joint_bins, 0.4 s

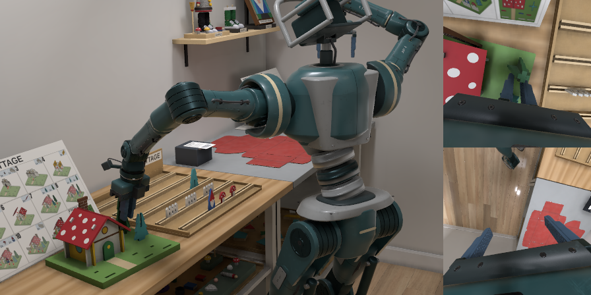R joints 149 59 -112 98 -57 115 -105, 361 -328 1257, 0 -1 -100, 58 82 0, 110. L joints 60 119 -94 115 -96 42 21, 232 570 880, 24 9 -97, 36 -93 0, 14. Torso joints 407. Base. Camera -1316 1148 1510, 83 -49 -26, -51 -86 -3

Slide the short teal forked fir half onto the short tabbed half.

128 128 128 128 128 128 128 255 130 151 163 153 150 160 113 59 128 128 128 128
